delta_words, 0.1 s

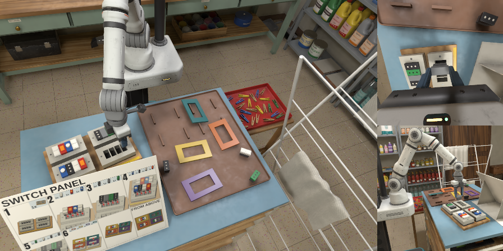R -170 817 505, 0 100 1, 51 1 -86, 44. Base. Camera 1779, 8 81 58, 99 -10 0

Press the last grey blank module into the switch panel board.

R right 1 down 15 near 1 tipright 1 close 9 B500500500
